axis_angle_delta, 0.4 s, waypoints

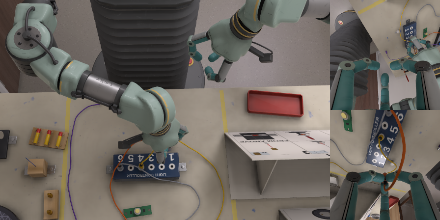R 547 46 117, -1 15 -99, -99 16 3, 7, tips 0 -10 131, 9 5 133, -12 6 133. L 405 137 278, 1 -38 -93, 99 14 -5, 25, tips 0 20 132, 18 -11 132, -18 -10 133. Base. Camera 840 8 1055, -38 4 -92, 3 100 3

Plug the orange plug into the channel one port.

right position: 3.8 1.8 -3.2; rotation: -1.00 -0.07 0.00 8.4; gripper: 1.2; thumb: 0.0 1.7 -1.4; index: -2.5 -1.4 -2.5; middle: 2.8 -1.3 -2.9
left position: -0.9 4.8 0.6; rotation: 0.76 0.44 0.48 2.6; gripper: 2.5; thumb: 0.0 0.1 0.0; index: 0.0 0.0 0.0; middle: 0.0 0.0 -0.1
base: 0.0 0.0 0.0
